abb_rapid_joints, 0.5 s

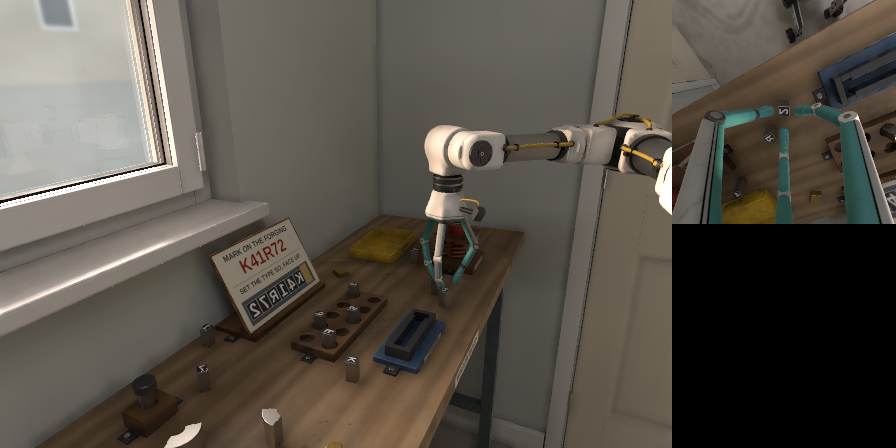R joints 101 78 -93 128 93 -92 16, 462 -371 62, 0 0 -100, 83 55 0, 35, tips 0 -24 199, 21 12 199, -20 12 199. Torso joints 292. Base. Camera 211 502 499, 48 -81 -32, -87 -50 -4
MoveAbsJ [101.4,78.2,-92.7,127.8,93.2,-92.3,16.1], vmax, fine, tool0;
g_MoveTo 34.5;
Set_thumb [0.0,-23.9,199.2];
Set_index [20.7,11.7,199.3];
Set_middle [-20.1,11.7,199.1];
Set_torso [291.6];
Set_base [0.0,0.0,0.0];

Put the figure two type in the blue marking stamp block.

MoveAbsJ [98.7,78.5,-94.0,128.0,90.4,-89.5,17.2], vmax, fine, tool0;
g_MoveTo 26.3;
Set_thumb [0.0,-19.9,199.2];
Set_index [16.7,9.7,199.3];
Set_middle [-17.1,9.7,199.1];
Set_base [0.1,0.0,0.0];
